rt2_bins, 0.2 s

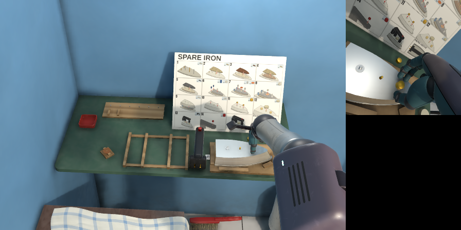R 389 -270 921, 0 0 -100, 62 -78 0, 27, tips 15 26 124, 24 67 125, 7 68 125, -10 40 66, -22 39 60. Base. Camera -202 623 2014, 56 -48 -67, -66 -75 0

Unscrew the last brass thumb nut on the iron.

0 128 129 128 130 129 90 184 128 128 128 128 128 128 128 128 128 128 128 128 128 128 128 128 128 128
